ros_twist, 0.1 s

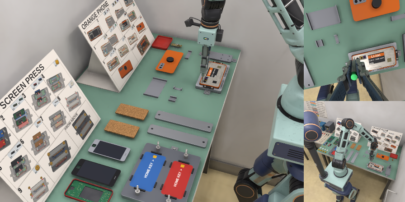R 382 -218 97, -1 -1 -100, 4 -100 1, 11. Base. Camera 178 984 933, 25 -72 -64, -94 -34 2

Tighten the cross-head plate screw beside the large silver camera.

twist: {linear: {x: 0.000, y: 0.000, z: 0.000}, angular: {x: 0.00, y: 0.00, z: 0.00}}
gripper: {position: 0.000}
cmd_vel: {linear: {x: 0.000, y: 0.000}, angular: {z: 0.00}}
